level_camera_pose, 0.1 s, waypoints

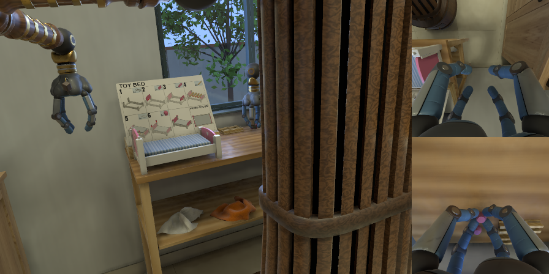R 237 349 1462, 0 100 0, -91 0 42, 19, tips 0 -18 178, 20 0 179, 0 20 179, -18 0 178. L -459 180 948, 0 100 0, -42 0 -91, 61, tips 0 40 178, 40 0 179, 0 -41 179, -40 0 178. Base. Camera 1144, -2 26 97, 100 8 0
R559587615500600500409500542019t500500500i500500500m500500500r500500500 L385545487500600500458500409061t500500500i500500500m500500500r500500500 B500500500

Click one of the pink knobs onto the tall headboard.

R559585615500600500409500542005t500512493i480501489m502480490r515500491 Li501501501m500501499
